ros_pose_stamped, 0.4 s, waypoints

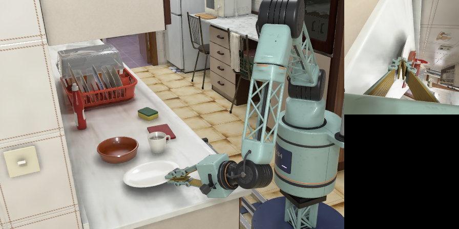R 761 225 46, 47 -80 -37, 19 -32 93, 3. Camera 1141 1347 814, -30 -86 -41, -93 35 -6
pose: {position: {x: 0.7615, y: 0.2254, z: 0.0463}, orientation: {x: 0.800, y: 0.216, z: 0.147, w: 0.541}}
gripper: {position: 0.0026}

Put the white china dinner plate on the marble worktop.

pose: {position: {x: 0.7628, y: 0.2263, z: 0.0333}, orientation: {x: 0.797, y: 0.218, z: 0.148, w: 0.543}}
gripper: {position: 0.0000}
